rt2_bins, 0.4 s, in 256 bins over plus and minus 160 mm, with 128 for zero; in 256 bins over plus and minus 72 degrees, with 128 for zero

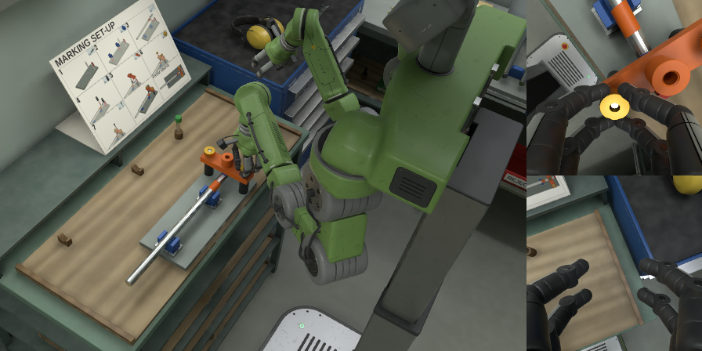R 532 -364 246, 46 -17 -87, -34 -94 0, 52, tips 19 -34 146, 18 35 147, -18 34 146, -18 -34 146. L 415 -74 130, -1 0 -100, 82 -57 -1, 7, tips 20 11 145, 18 -12 146, -18 -5 145, -18 7 145. Base. Camera -74 878 1315, 28 -60 -75, -86 -51 10

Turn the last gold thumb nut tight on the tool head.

0 128 128 128 128 128 128 149 128 128 128 128 128 128 128 128 128 128 128 128 128 128 128 128 128 47 255 128 128 128 128 128 128 128 128 128 128 128 128 128 128 128
